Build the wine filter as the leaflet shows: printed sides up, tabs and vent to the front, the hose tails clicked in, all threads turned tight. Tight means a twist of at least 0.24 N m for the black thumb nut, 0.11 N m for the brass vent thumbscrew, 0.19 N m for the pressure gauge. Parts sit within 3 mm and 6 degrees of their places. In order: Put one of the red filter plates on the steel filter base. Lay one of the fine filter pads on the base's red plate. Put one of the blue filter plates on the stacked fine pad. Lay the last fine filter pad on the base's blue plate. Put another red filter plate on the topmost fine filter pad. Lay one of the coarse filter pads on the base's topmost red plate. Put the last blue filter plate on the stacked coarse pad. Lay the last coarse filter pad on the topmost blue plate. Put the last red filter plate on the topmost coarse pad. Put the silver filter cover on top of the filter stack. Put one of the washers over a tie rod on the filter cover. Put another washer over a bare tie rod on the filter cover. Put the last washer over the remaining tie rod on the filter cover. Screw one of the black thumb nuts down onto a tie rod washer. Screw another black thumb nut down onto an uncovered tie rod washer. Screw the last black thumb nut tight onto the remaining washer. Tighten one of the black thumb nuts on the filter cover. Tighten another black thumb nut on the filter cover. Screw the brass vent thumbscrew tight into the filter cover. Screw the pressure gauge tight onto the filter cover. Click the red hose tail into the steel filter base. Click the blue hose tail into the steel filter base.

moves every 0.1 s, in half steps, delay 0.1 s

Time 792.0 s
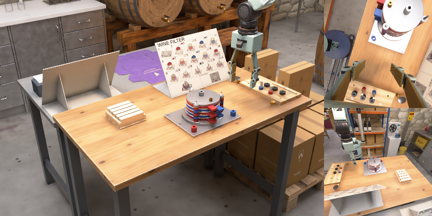C530 R595699666498600499433500574098e656539599

R589514551502568496500
R588514549501568497484
R586516550501568497500
R587516552502568496484
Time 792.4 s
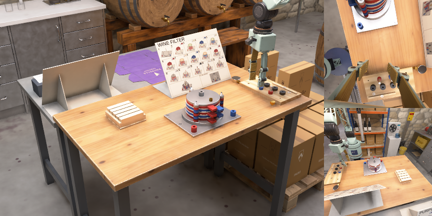C530 R615703677498600499480501598073e665539605

R585514548501568495500
R584514546500568496484
R583516549502566496500
R586516550502566496485
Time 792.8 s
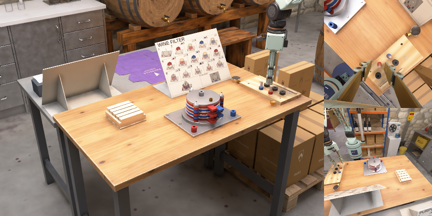C530 R634706688499600499533502594048e673540612

R585522548502564496500
R582532547502562496490
R568536539502552496500
R549532530502540496500
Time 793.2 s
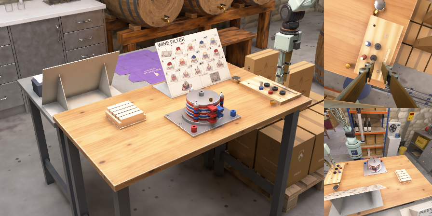C530 R653712699499600499574502568029e681542620

R525518516502522496500
R507506505
hold
hold
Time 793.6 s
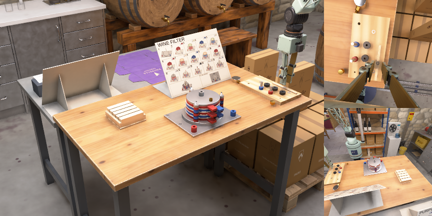C530 R658715701499600499583501556029e683545625

hold
hold
hold
R497520499500500500495
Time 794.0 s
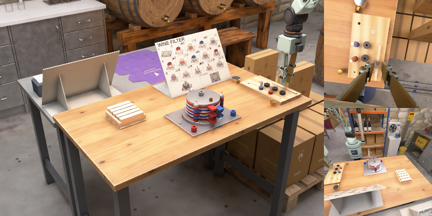C530 R658715701500600500582500557029e683545625

R496538500
R497536502
R498520501
hold
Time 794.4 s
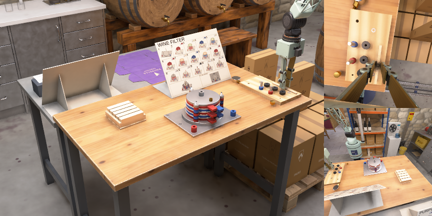C530 R657722702500600500582500557024e681548629

R500504500
hold
R500500500500500500487
hold
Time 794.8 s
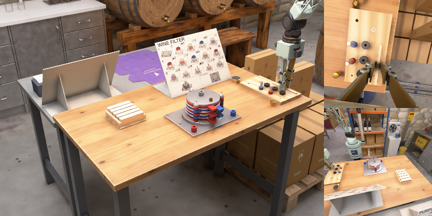C530 R657722702500600500582500557024e681548629

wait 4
R500500500500500500496
hold
hold
R500484500
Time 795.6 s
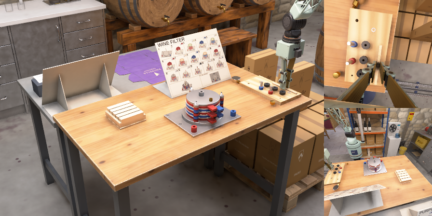C530 R657722701500600500582500557015e681548629

R497468499
R489460493500498500500
R475466484500494500500
R451464466500488500500
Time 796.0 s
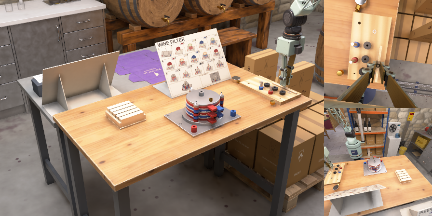C530 R656717701500600500582500557015e682545625

R432464454500484500500
R431470452497486499500
R436478456496490500500
R430482455497486502500
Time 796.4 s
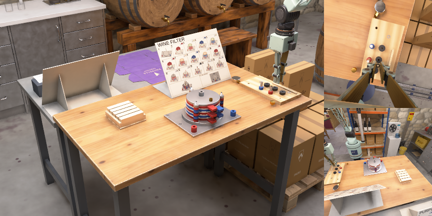C530 R643709692501600502576498565015e676541615

R423480445498482504500
R416482442499480503500
R416482442497480502500
R416482442497482502500
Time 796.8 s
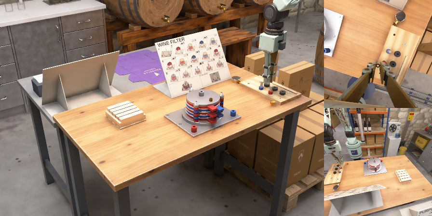C530 R626705681501600502567498574015e670538607

R417482444498482504500
R416482442498482504500
R416480442497482502500
R414480443497482502500
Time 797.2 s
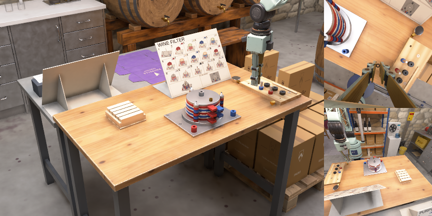C530 R608700668501600502556498583015e662537599

R414482443497482502500
R414482443498482504500
R414482443496482505500
R417482444496480505500
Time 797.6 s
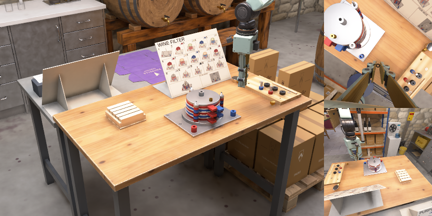C530 R587695654502600502542498591015e653537590

R418484445497480502500
R424486447497484502500
R431492456498488504500
R455510470498492504500
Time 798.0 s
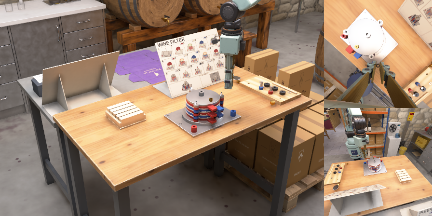C530 R571692643502600501531499595015e647538586

R478524485498496504500
R494522497
R500506500
hold
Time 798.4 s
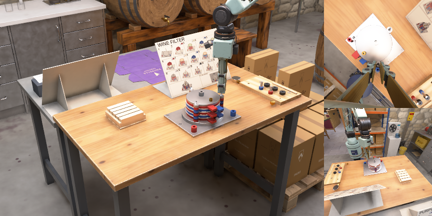C530 R564695639501600500527500596015e642540585

hold
hold
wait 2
R499502503
R499504503
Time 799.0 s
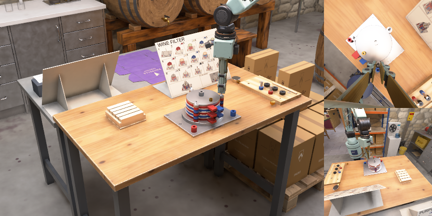C530 R564695639500600500527500596015e643540586

hold
hold
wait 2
R499502498
hold
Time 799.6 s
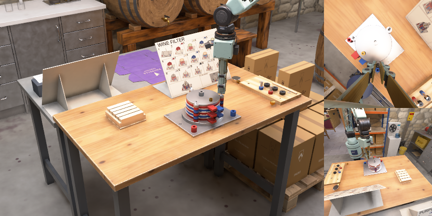C530 R564696639500600500527500596015e642540586

hold
hold
R500504500
R500506500
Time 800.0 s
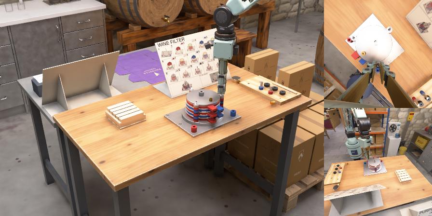C530 R564696639500600500527500596015e642540586

R500508500
R500508500
hold
hold
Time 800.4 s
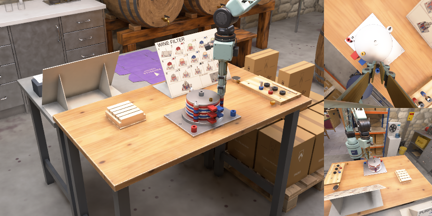C530 R564698639500600500527500596015e642541586

hold
hold
R500508500
R500514500
R500512500
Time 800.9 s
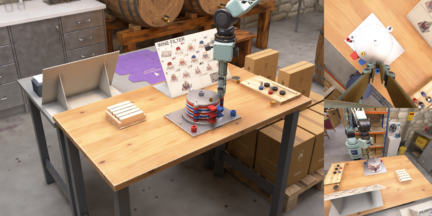C530 R564699639500600500527500596015e641541587

hold
hold
R500500500500498500510
hold
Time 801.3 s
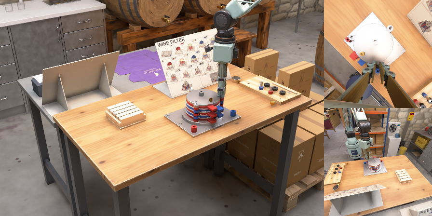C530 R564700639500600500527500596015e641541587

hold
hold
hold
hold
R500476500
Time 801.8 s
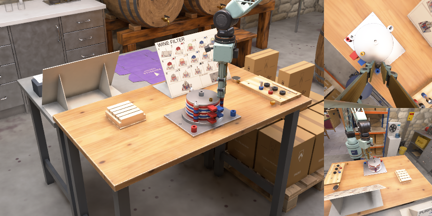C530 R564699639500600500526500597025e641541587

R501452502
R508454507498498501500
R514478520496496505500
R529500539490488510500
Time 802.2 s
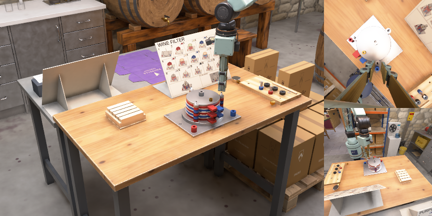C530 R566691641498600499525502597025e646539586

R542510554483478519500
R550516564479474524500
R553516569479476524500
R554518570479476524500
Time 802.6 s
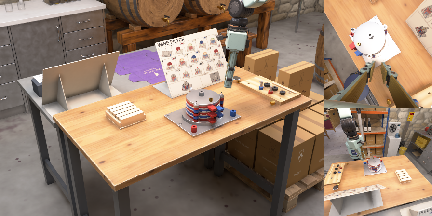C530 R575694652486598486508515599025e652539595

R555520572479474524500
R559520575480472525503
R559522575482474529503
R560522576484476532500
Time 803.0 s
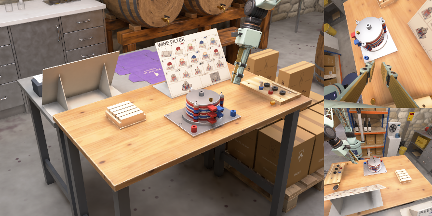C530 R587698668473590467484529594028e659546616

R562524580486476536500
R565524581484476537500
R564522579484476537500
R562524580484476537500
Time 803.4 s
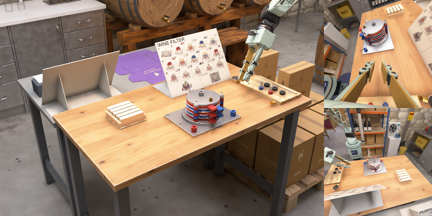C530 R601702686458576451458531585028e669560640

R560522576484478537500
R560524576485482538500
R559526575488486539500
R558528573490488538500
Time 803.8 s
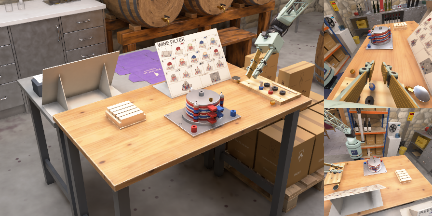C530 R615706703448557437437524574028e679582664

R553528569490488538500
R550532564489488536500
R544534558488490535500
R540532551490492531500
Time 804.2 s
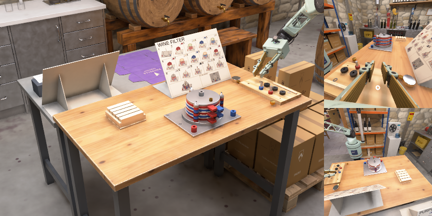C530 R627712719441538428426510566028e689608683

R535528545491492528500
R522520527494496517500
R506510506495500507500
R497498495
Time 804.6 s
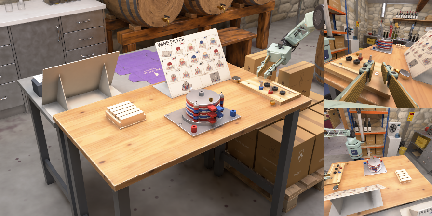C530 R634717727440525424422500562028e695631693

hold
hold
hold
hold
R497520499500500500495
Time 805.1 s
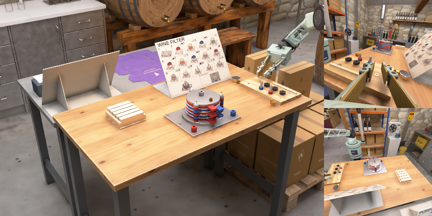C530 R633717727439524424422500562028e695632693

R496538500
R497536499
R499522498
R500510500
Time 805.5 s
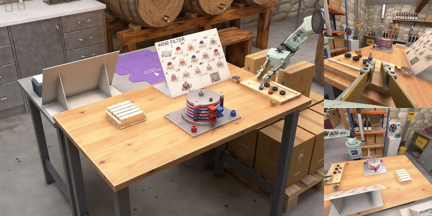C530 R633723727439523424422500562023e694636694

hold
hold
R500504500502500499490
hold
hold
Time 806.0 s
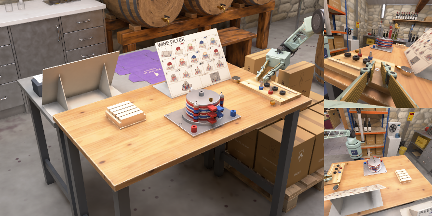C530 R633724726439524424422500562022e694637694

R499504503502500499494
hold
hold
R500504500500500500497
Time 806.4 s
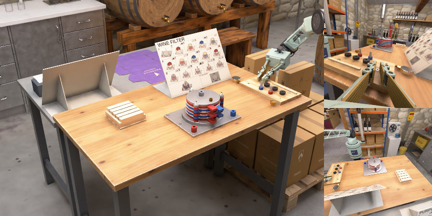C530 R633724727440524424422500562014e694637694

hold
hold
R500488500
R496474498
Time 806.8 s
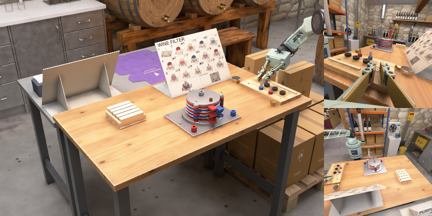C530 R633724727440523424422500562014e694637695

R488466491
R473468481
R447472464
R426474448
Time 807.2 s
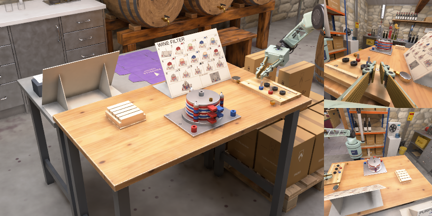C530 R628717723439524424422500562014e693630692

R416476442
R416476442
R416476442
R416476442502500499500
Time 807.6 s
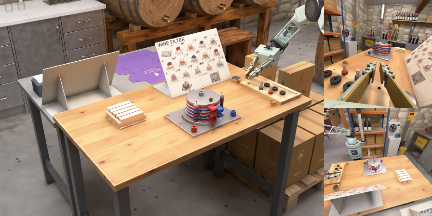C530 R610712711439523424422500562014e682619686

R414478443
R413476441
R413476441
R415476440
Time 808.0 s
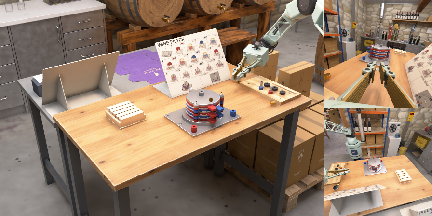C530 R591707697440524424422500562014e669609679

R415478440
R413476441
R413476441
R416476442
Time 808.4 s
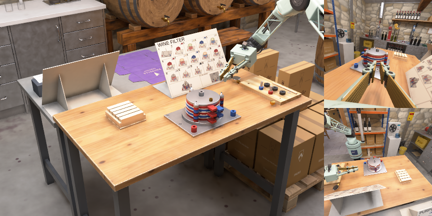C530 R571702684440524424421500562014e657601670

R416476442
R413478441
R412476439
R413476441
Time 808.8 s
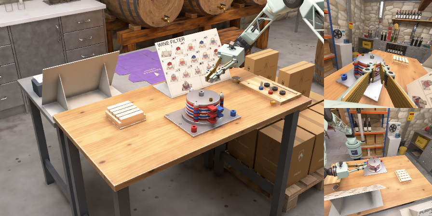C530 R552697671440524424421500562014e646595661

R417478444
R425484449
R447500464
R470514480
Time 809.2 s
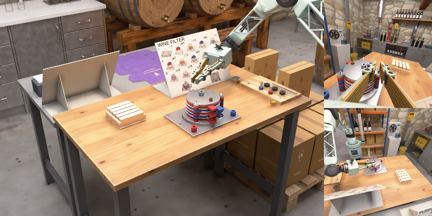C530 R535693659441525423421500561014e635592652

R488514495
hold
R500500500
R500500500
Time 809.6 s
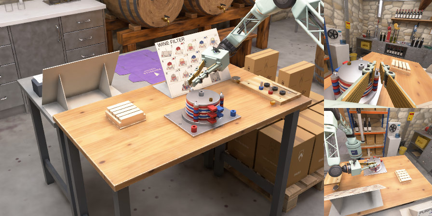C530 R533695657440524424422500562014e633593651

hold
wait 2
R500504500
R500510500
R500512500
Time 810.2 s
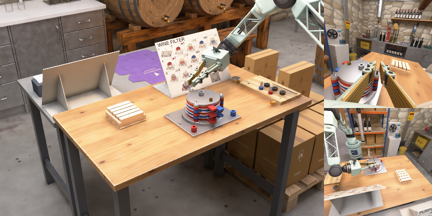C530 R533695657440524424422500562014e633593651

R500512500
hold
hold
hold
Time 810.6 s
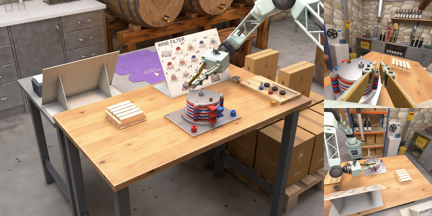C530 R533697657440524424422500562014e632594652

hold
R500510500
R500520500
R500516500
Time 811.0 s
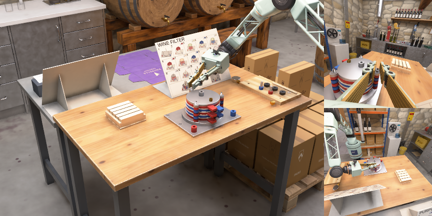C530 R533699657440524424422500562014e632596653

hold
R500500500
hold
R500500500500500500511
hold
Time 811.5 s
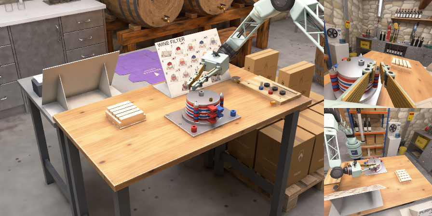C530 R533700657440524424422500562014e631596653

hold
hold
hold
hold
R500472500
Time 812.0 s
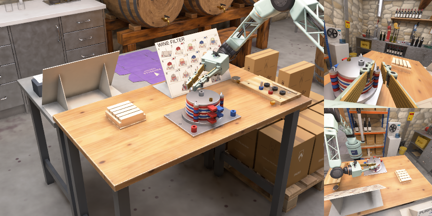C530 R533700657440524424422500562025e632596653

R503448501
R512452500503500498500
R524476505507498500500
R553494511520492502500
